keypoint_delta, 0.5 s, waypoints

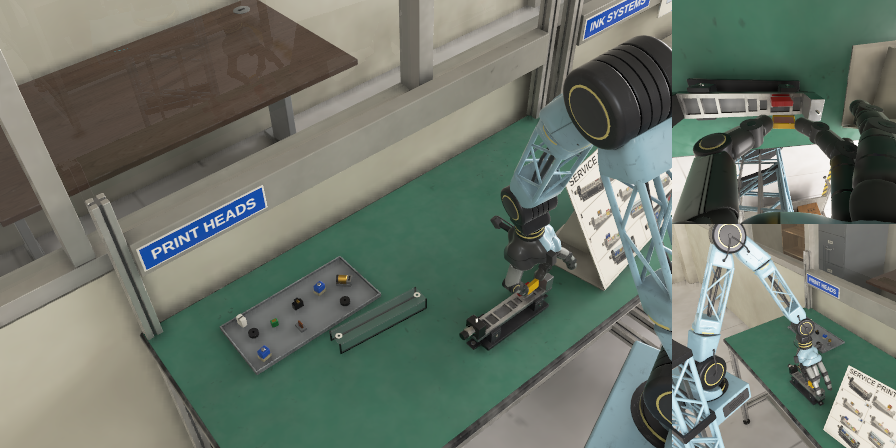R 341 1171 1034, 15 98 11, 80 -18 58, 28, tips 0 -27 175, 30 95 176, 0 25 177, -30 95 177. Base. Camera 1279, -6 68 73, 100 8 0

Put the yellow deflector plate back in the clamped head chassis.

R498512502512498509488503492t500511496i500500499m500482494r500500500 B500500500
